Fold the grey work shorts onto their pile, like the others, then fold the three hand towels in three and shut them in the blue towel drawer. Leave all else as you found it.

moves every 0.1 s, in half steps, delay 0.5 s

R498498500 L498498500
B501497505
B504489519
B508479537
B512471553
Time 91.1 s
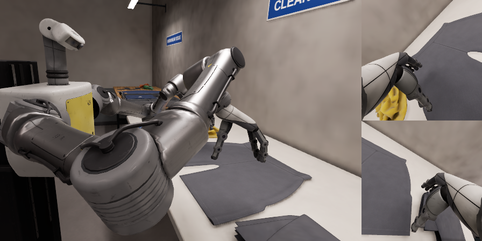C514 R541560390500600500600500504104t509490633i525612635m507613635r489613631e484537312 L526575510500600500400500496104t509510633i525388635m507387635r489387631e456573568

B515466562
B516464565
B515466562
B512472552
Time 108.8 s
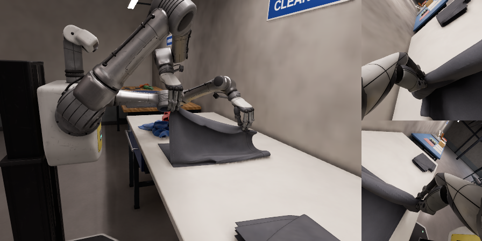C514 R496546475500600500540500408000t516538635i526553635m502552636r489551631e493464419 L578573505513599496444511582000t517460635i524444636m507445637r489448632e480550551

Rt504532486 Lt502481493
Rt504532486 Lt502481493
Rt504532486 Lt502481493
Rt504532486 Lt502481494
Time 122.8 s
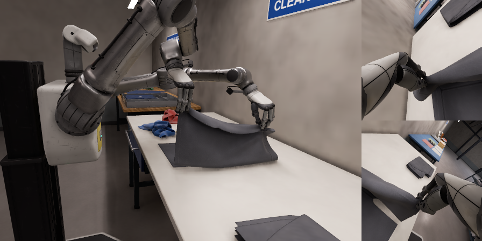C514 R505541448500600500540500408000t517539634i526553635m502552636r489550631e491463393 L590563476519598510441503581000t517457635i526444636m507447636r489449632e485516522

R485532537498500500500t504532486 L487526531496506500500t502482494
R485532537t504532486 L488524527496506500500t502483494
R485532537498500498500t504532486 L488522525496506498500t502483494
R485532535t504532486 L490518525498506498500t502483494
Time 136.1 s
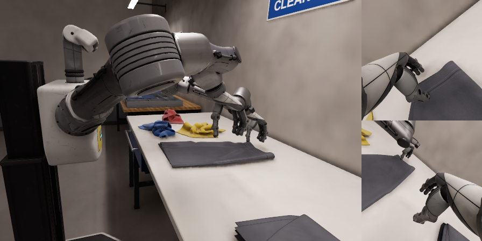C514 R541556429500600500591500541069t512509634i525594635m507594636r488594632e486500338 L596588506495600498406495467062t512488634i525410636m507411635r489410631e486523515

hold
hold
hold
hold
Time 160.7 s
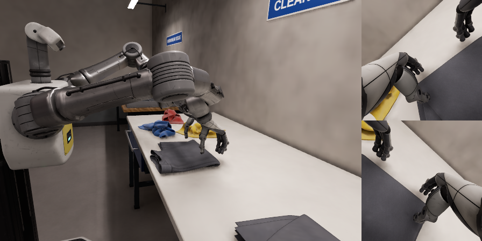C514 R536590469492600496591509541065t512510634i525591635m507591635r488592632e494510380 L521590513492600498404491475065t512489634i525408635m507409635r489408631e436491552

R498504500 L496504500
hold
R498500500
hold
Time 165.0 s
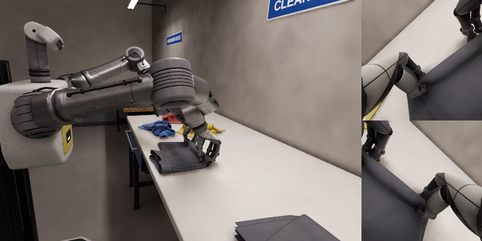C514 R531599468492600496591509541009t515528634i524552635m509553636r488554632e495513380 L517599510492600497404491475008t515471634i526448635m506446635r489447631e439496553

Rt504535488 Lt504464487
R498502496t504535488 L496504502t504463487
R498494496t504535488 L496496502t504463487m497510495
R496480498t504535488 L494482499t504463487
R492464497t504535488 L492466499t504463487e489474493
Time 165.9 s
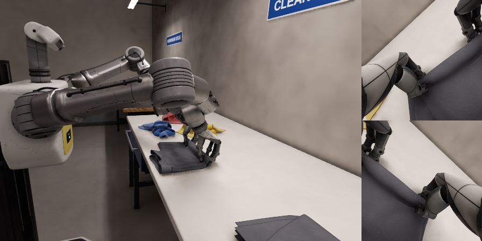C514 R531598468492600496591509541008t515528634i526551635m507553636r488554633e495513380 L517598510491600497404491475007t515471635i526449635m509448636r489447631e438496553

R482442494t504535488e487468491 L482442496502500498500t504464487e477462492
R480442494500500498500t504535488 L478442494t504464487e475462492
R477442492t504535488 L476442494t504464487e474464494
R475442492t504535487 L476442494500502500500t504464487e472468497
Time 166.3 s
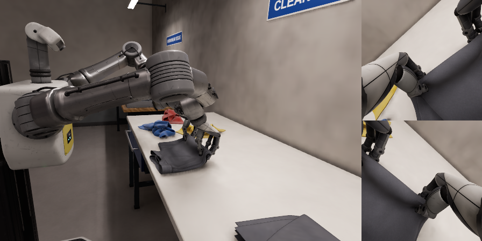C514 R530589467492600497591509541007t515529634i525551635m507553636r488554633e493508377 L515589510492600497404492475007t515471635i526449635m509447636r489447632e434489552

R477440492500500500500t504535487 L476442494t504464487e472468497
R476442494500500498500t504535487 L476444494500500498500t504464487e472470497
R477442492t504535487 L476444494t504464487
R477442492t504535487 L476442494t504464487
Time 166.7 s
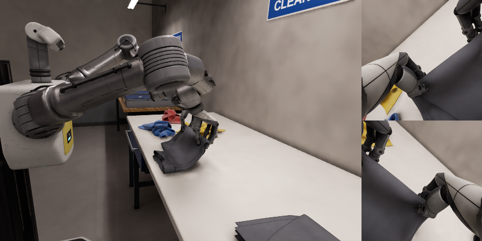C514 R527578466494600497591507542007t515529635i526551635m507553636r488554633e490501374 L512577509493600498404493474007t515471635i526449635m509447636r489447632e429480551

R479442492500500500500t504535487 L478442494t504464487
R482440494500500498500t504535487 L480442494502500498500t504464487
R482440494500500498500t504535487 L482442494t504464487e472476493
R484440497502498498500t504535487 L482442496500500498500t504464487e472476493
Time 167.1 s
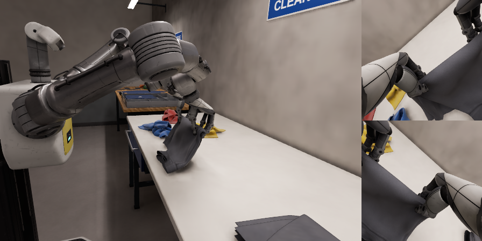C514 R522566464494600497591506541007t515529635i526551635m507553636r488554633e486495371 L508566507494600498403494475007t515471635i526449635m509447636r489447632e422473551

R484440495502498498500t504535487 L484440497500500498500t504464487e472478495
R484438497500500496500t504535487 L486438497500500496500t504464487e474482498
R486440497500500496500t504535487 L486440497t504464487e476484496
R486440497t504535487 L486442499502500496500t504464487
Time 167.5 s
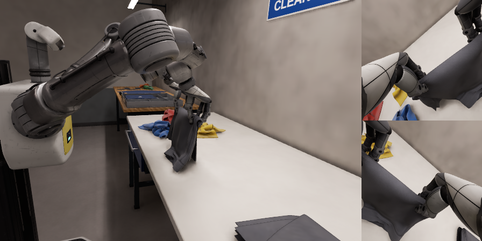C514 R518554463496600498591505541007t515529635i526551635m507553636r488554633e483491368 L504554506495600499403495475007t515471635i526449635m509447636r489447632e415467551

R488444497502500498500t504535487 L488446497t504464487
R490452497t504535487 L488450497500500498500t504464487
R494464497500500498500t504535487 L492464499500502498500t504464487
R494476499t504535487 L496478502t504464487
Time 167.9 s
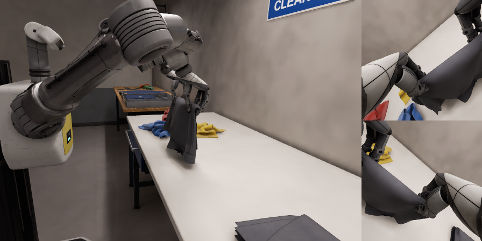C514 R515542462498600499591503541007t515529635i526551635m507553636r488554632e479486366 L501542505497600499403497474007t515471635i526449635m509447636r489447632e408462550

R496488500t504535487 L496488502t504464487
Rt504535487 Lt504464486
Rt504535487 Lt504464486
Rt504535487 Lt504464487
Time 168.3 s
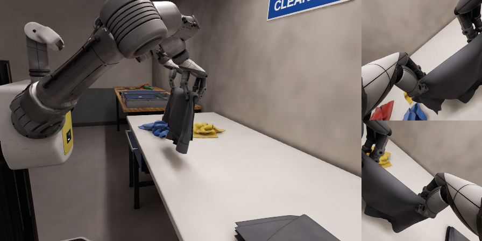C514 R514531461499600500591501541007t515529635i526551635m507553636r488554632e476483364 L499531504500600500403500474007t515470635i526449635m509447636r489447632e403459549

Rt504535487 Lt504464487
Rt504535487 Lt504464487
Rt504535487 Lt504464486
Rt504535487 Lt504464486
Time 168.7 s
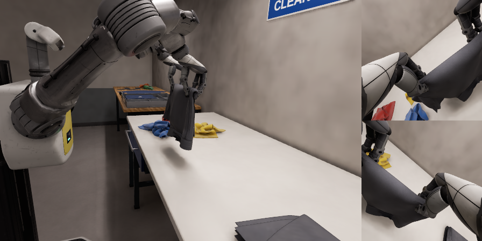C514 R513528461500600500591500541007t515529635i526551635m507553636r488554632e476482364 L499528504500600500403500475007t515470635i527449635m509447636r489447632e402458550

Rt504535487 Lt504464486
Rt504535487 Lt504464486
Rt504535487 Lt504464486
Rt504535487 Lt504464487
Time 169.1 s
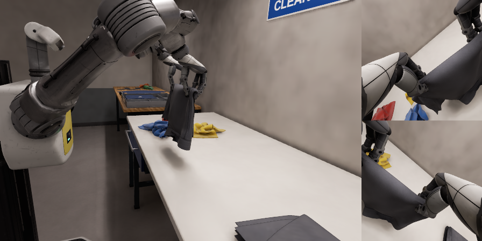C514 R513528461500600500591500541007t515529635i526551635m507553636r488554632e476482364 L499528504500600500403500475007t515470635i527449635m509447636r489447632e402458550

Rt504535487 Lt504464487
Rt504535487 Lt504464486
Rt504535487 Lt504464486
Rt504535487 Lt504464486
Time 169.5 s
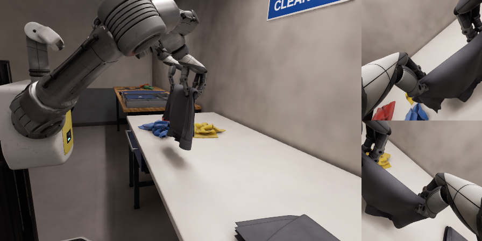C514 R513528461500600500591500541007t515529635i526551635m507553636r488554632e476482364 L499528504500600500403500475007t515470635i527449635m509447636r489447632e402458550

Rt504535487 Lt504464486
Rt504535487 Lt504464486
Rt504535487 Lt504464486
Rt504535487 Lt504464486
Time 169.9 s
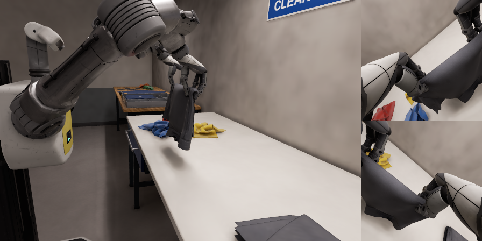C514 R513528461500600500591500541007t515529635i526551635m507553636r488554632e476482364 L499528504500600500403500475007t515470635i527449635m509447636r489447632e402458550

Rt504535487 Lt504464486
Rt504535487 Lt504464486
Rt504535487 Lt504464486
Rt504535487 Lt504464486
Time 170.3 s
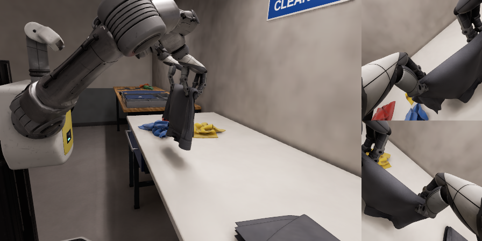C514 R513528461500600500591500541007t515529635i526551635m507553636r488554632e476482364 L499528504500600500403500475007t515470635i527449635m509447636r489447632e402458550

Rt504535487 Lt504464486
Rt504535487 Lt504464486
Rt504535487 Lt504464486
Rt504535487 Lt504464486
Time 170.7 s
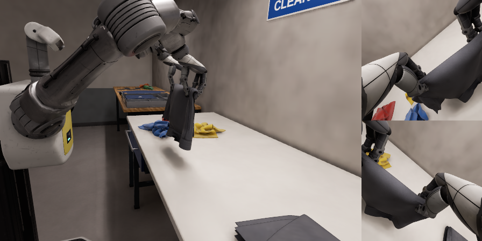C514 R513528461500600500591500541007t515529635i526551635m507553636r488554632e476482364 L499528504500600500403500475007t515470635i527449635m509447636r489447632e402458550

Rt504535487 Lt504464486 B500497500
Rt504535487 Lt504464486 B499491500
Rt504535487 Lt504464486 B498483500
Rt504535487 L499498494t504464486 B497476500
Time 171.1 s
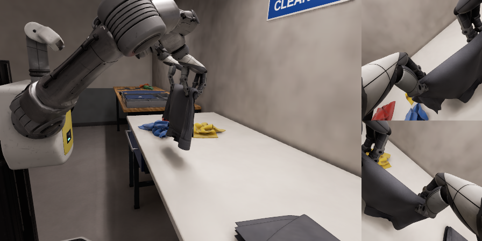C514 R513528461500600500591500541007t515529635i526551635m507553636r488554632e476482364 L499528504500600500403500475007t515470635i527449635m509447636r489447632e402458550

Rt504535487 Lt504464486 B497469500
Rt504535487 Lt504464486 B496463500
Rt504535487 Lt504464486 B495457500
Rt504535487 Lt504464486 B494452500
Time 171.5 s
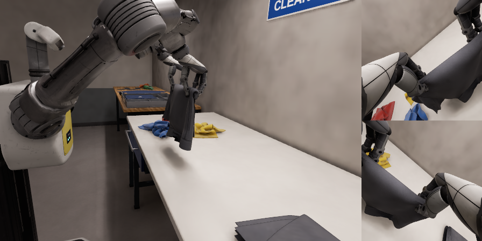C514 R514528460500600499591500542007t515529635i526551635m507553636r488554632e476482363 L499528503500600500403500475007t515470635i527449635m509447636r489447632e402458548

Rt504535487 Lt504464486 B494446500
Rt504535487 Lt504464486 B494442500
Rt504535487 Lt504464486 B493437500
Rt504535487 Lt504464486 B492434500
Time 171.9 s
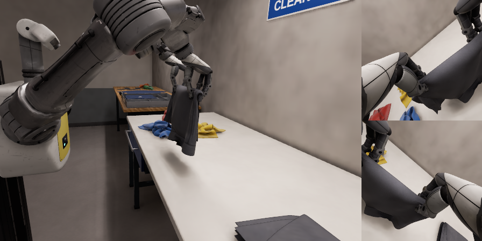C514 R517528446500600500591500541007t515529635i526551635m507553636r488554632e479482351 L502528489500600500403500475007t515470635i527449635m509447636r489447632e405458536

Rt504535487 Lt504464486 B492430500
Rt504535487 Lt504464486 B492427500
Rt504535487 Lt504464486 B492426500
Rt504535487 Lt504464486 B492426500
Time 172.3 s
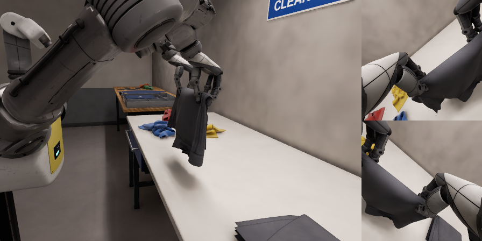C514 R522528423500600500591500542007t515529635i526551635m507553636r488554632e484482329 L508528466500600500403500475007t515470635i527449635m509447636r489447632e410458515

Rt504535487 Lt504464486 B492425500
Rt504535487 Lt504464486 B492425500
Rt504535487 Lt504464486 B492425500
Rt504535487 Lt504464486 B492427500
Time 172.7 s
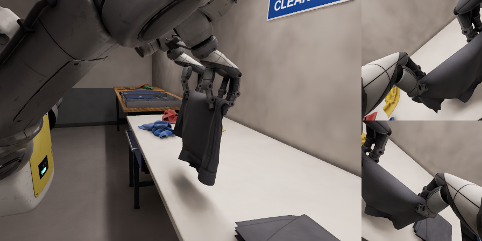C514 R529528394500600500591500542007t515529635i526551635m507553636r488554632e491482301 L514528437500600500403500475007t515470635i527449635m509447636r489447632e417458486

Rt504535487 Lt504464486 B492430500
Rt504535487 Lt504464486 B492433500
Rt504535487 Lt504464486 B493436500
Rt504535487 Lt504464486 B493440500
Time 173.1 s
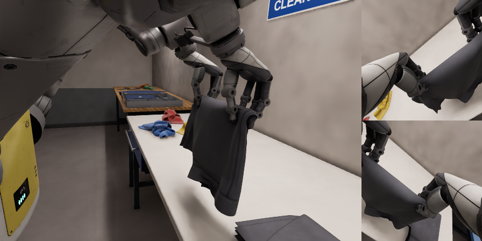C514 R536528363500600500591500541007t515529635i526551635m507553636r488554632e498482270 L522528406500600500403500475007t515470635i527449635m509447636r489447632e424458456

Rt504535487 Lt504464486 B494445500
Rt504535487 Lt504464486 B494450500
R496496504t504535487 Lt504464486 B495456500
Rt504535487 Lt504464486 B496462500
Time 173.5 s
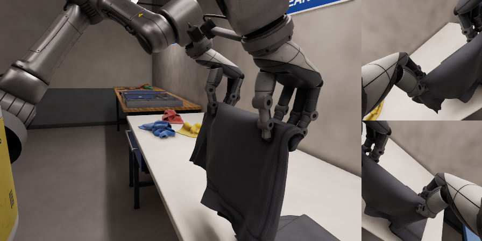C514 R543528334500600500591500541007t515529635i526551635m507553636r488554632e505482241 L528528377500600500403500475007t515470635i527449635m509447636r489447632e431458427

Rt504535487 Lt504464486 B497468500
Rt504535487 Lt504464486 B497475500
Rt504535487 Lt504464486 B498482500
Rt504535487 Lt504464486 B499489500
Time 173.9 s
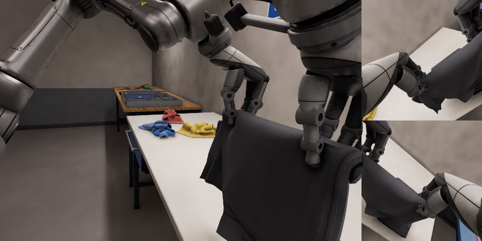C514 R548528312500600500591500542007t515529635i526551635m507553636r488554632e510482218 L534528355500600500403500475007t515470635i527449635m509447636r489447632e436458404

Rt504535487 Lt504464486
Rt504535487 Lt504464486
Rt504535487 Lt504464486
Rt504535487 Lt504464486
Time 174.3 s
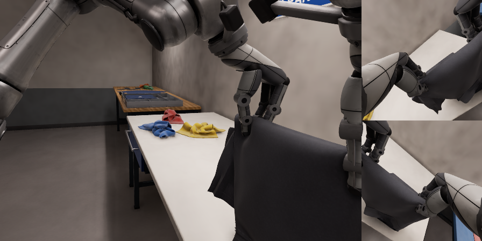C514 R551528300500600500591500542007t515529635i526551635m507553636r488554632e513482205 L537528343500600500403500475007t515470635i527449635m509447636r489447632e439458390

Rt504535487 Lt504464486
Rt504535487 Lt504464486
Rt504535487 Lt504464486
Rt504535487 Lt504464486
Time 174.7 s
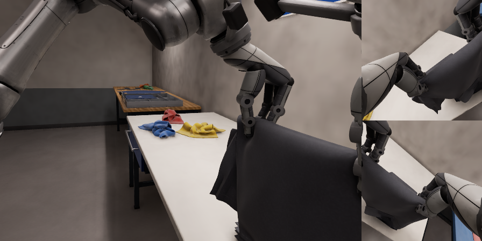C514 R551528299500600500591500542007t515529635i526551635m507553636r488554632e514482202 L537528342500600500403500475007t515470635i527449635m509447636r489447632e440458387

Rt504535487 Lt504464486
Rt504535487 Lt504464486
Rt504535487 Lt504464486
Rt504535487 Lt504464486
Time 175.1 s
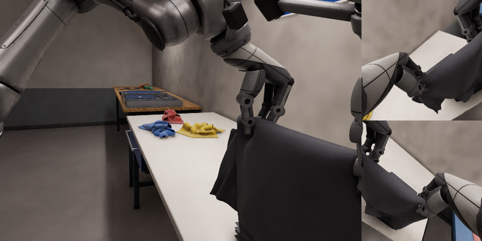C514 R551528299500600500591500542007t515529635i526551635m507553636r488554632e514482202 L537528342500600500403500475007t515470635i527449635m509447636r489447632e440458387

Rt504535487 Lt504464486
R496500500t504535487 L494500499t504464486
R492504497t504535487 L492504499t504464486
R486512495t504535487 L486512497t504464486
R480522494t504535487 L480522496t504464486
R477532492t504535487 L476530494t504464486
R477536492t504535487 L476538494t504464486
R481540492t504535487 L480542496t504464486
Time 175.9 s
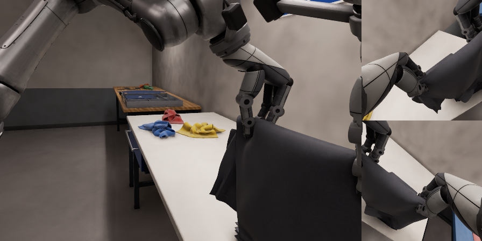C514 R551528299500600500591500542007t515529635i526551635m507553636r488554632e514482202 L537528342500600500403500475007t515470635i527449635m509447636r489447632e440458387

R488542495t504535487 L486544499t504464486e514510503
R494546497t504535488 L494546501t504464486e520512502
R498548500t504535488 L498550502498500502500t504464486e526516502
R500546500500500502500t504535487 L500550502t504464486
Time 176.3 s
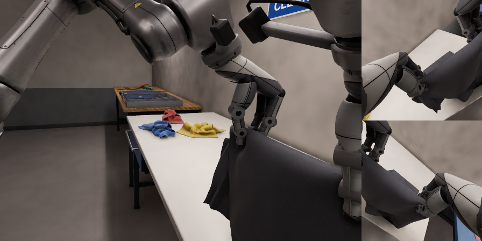C514 R548534297500600500591500541007t515529635i526551635m507553636r488554632e514483200 L533534340500600500403500475007t515470635i527449635m509447636r489447632e440458388

R502546500t504535487 L502546504500500502500t504464486
R506540503500500502500t504535487 L507542507500500502500t504464486
R514536505498500502500t504535487 L513538507500500504500t504464486
R523532508498500504500t504535487e516512518 L523534510t504464486
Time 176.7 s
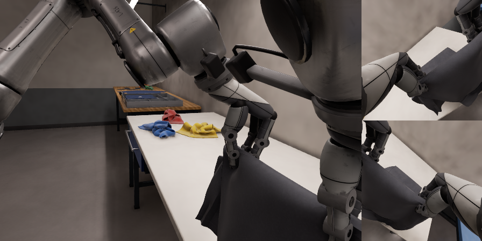C514 R546544297500600500591500542007t515529635i526552635m507553636r488554632e515486199 L531543340500600500403500475007t515470635i527448635m509447636r489447632e442460389

R531530511t504535487 L533530515498500502500t504464486
R537528513500500502500t504535487 L539528516498500502500t504464486
R541528514500500502500t504535487 L541528518500500502500t504464486
R539528514498500502500t504535487 L541528516500500502500t504464486e535524491
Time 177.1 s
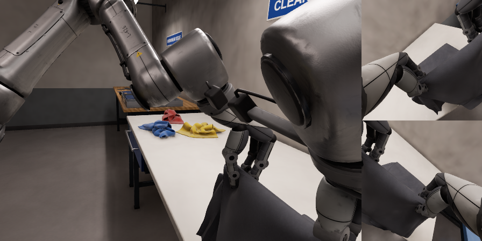C514 R547553297498600499591502541007t515529635i526552635m507553636r488554632e518489200 L533553340498600500403498475007t515470635i527449635m509447636r489447632e447464390

R537528511498500502500t504535487 L537528515500500502500t504464486
R535528511t504535487 L535528515500500502500t504464486
R535528511500500502500t504535487 L533530515500500502500t504464486
R533530511t504535487 L535532515498500502500t504464486
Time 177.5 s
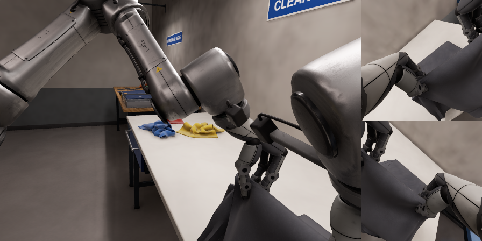C514 R554560300496600498591504541007t515529635i526552635m507553636r488554632e521492204 L540560343496600499403496475007t515470635i527449635m509447636r489447632e454468390

R535530511500500502500t504535487 L535530515498500502500t504464486
R535528513t504535487 L535528515500500502500t504464486
R535528511500500502500t504535487 L535528515500500502500t504464486
R535526511t504535487 L535526515t504464486e531528489
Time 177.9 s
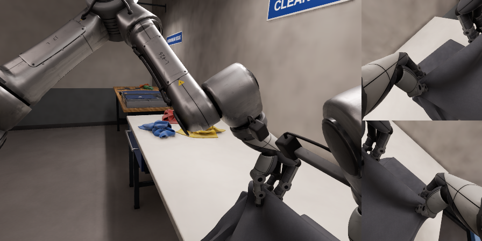C514 R561566302494600497591507541007t515529635i526552635m507553636r488554632e525497208 L548566346494600499403493475007t515470635i527449635m509447636r489447632e460473389

R537526511498500502500t504535487 L537526515500500502500t504464486
R537522513t504535487 L537524515500500502500t504464486
R537522513t504535487 L537524515t504464486
R537520513500498500500t504535487e513522529 L539520516500500500500t504464486
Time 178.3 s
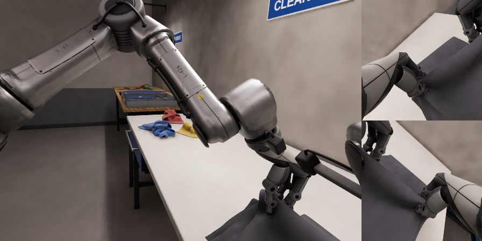C514 R569572305492600497591509541007t515529635i526552635m507553636r488554632e528501212 L555572348491600498404491475007t515470635i527449635m509447636r489447632e466479388

R539520512500498502500t504535487 L539520516500500502500t504464486
R541520514500500502500t504535487 L541520516t505463486
R541520514t504535487 L541520516500500502500t505463486
R537516513498500500500t504535487 L539518518t505463486
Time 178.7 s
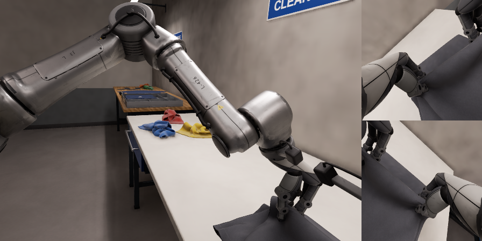C514 R576578308490599495591511541007t515529635i526552635m507553636r488554632e531506217 L563578351489599497404489475007t515470635i527449635m509447636r489447632e472484386

R533514511t504535487 L533514515t505463486
R525510508500500500500t504535487 L525510512500500500500t505463486e519530488
R518506506t504535487 L517506510t505463486e515522487
R510504501t504535487 L508504505t505463486
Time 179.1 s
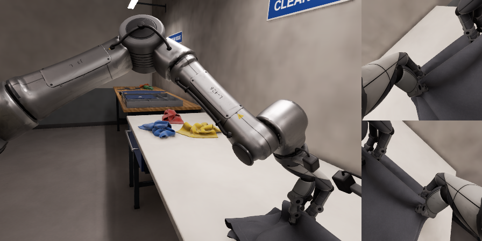C514 R585583311488599495590513541007t515529635i526551635m507553636r488554632e534511223 L572583354488599497404487475007t515470635i527449635m509447636r489447632e478491384

Rt504535487 L502500504t505463486
R500500500t504535487 L500500504t505463486
Rt504535487 Lt505463486
Rt504535487 Lt505463486
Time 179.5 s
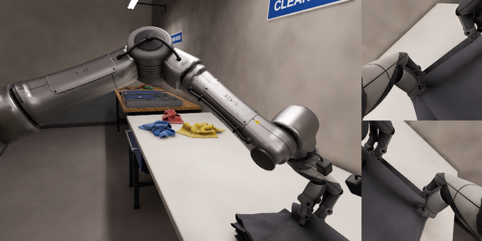C514 R591585313487599494590514541007t515529635i526552635m507553637r488554633e535515228 L578585356486599496404486475007t515470635i527449635m509447636r489447632e482497382

Rt504534488 Lt504464487r500502500
Rt503529491i496490495m499495496r500502500 Lt503470490i495510495m497506496r500497501
R500500500t500508498i500511502m500515501r500515501 L500500504t500491498i499490502m498486501r499483502
R502500502t497485500i501534502m500530500r500533500 L501500506t497514499i500467502m500467500r500465500
R506500503t496476500i502536500m500534499r501535499 L503500506t496523499i500463500m499469500r500465498
R506498505t496474499i498531497m499524498r501523497 L503498506t496527499i498468497m499480498
R503496506500500498500t498487498i498513497m499513498r501510498 L504496504500500498500t498515499i499486498m499488499
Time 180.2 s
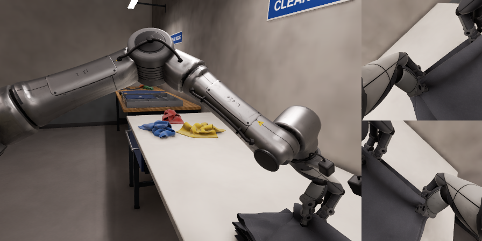C514 R592586313487599494590514541007t515529635i526552635m507553637r488554633e536516229 L579586357487599497404486475007t515470635i527449635m509447636r489447632e483498382

R503494506t500498499i499503499m500505499r500503499 L506494505t499504500i500497499m500493499
R503494506 L505496507500500498500t500498500
R505496507502500498500 L505498507500500498500
R505496507 L506498505t500498500
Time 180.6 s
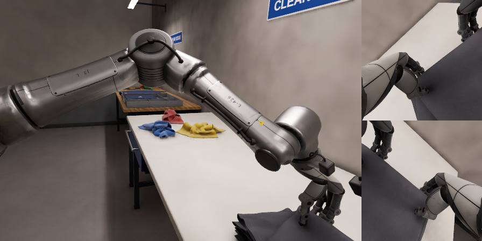C514 R593586313487599494590514541047t513518635i526582637m507581637r488585633e536516230 L580586358487599497404486475046t513480634i526419637m508418637r489415633e483499382

R508496505500500498500 L506496505500500498500
R506496505500500498500 L506496505
R506496505 L506496505500500498500
R505496507500500498500 L506496505500500498500
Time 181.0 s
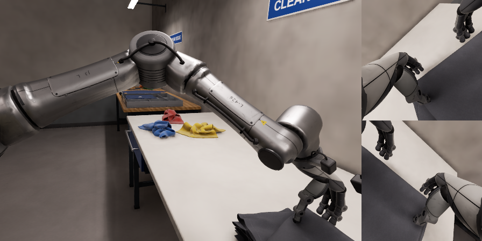C514 R595585315488599494590513541071t511507633i525594635m506594635r489594631e536517231 L582585359487599497404487475072t511494634i525406635m507406635r489406631e483499382

R506496505 L506496505
R506494505500500498500 L506496505500500498500
R506494503502500498500 L506496503
R506494505502500496500 L506496503500500498500
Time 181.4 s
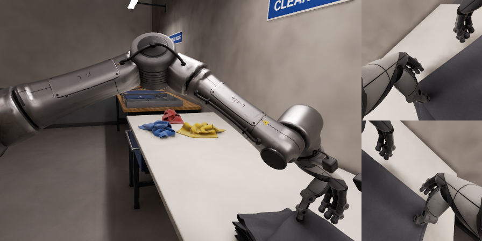C514 R596585316489599495590512541070t512507634i525594635m507594635r489595631e536517233 L584585360488599497404488475070t512492634i525406635m507406635r489406631e484501382

R508496503 L506496503500500496500
R508496503 L506494505
R506496503 L506494505t500499500
R506494503500500498500 L506494505
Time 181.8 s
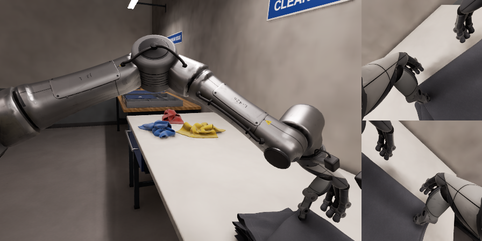C514 R598585317490599495591511541070t512507634i525594635m507594635r489595631e536518234 L585585361489599497404489475070t512492634i525406635m507406635r489406631e484502382

R506494503 L506496503502500498500
R506494503 L506494503
R506494505500500498500 L506494503500500498500
R506494505 L506494505500500498500
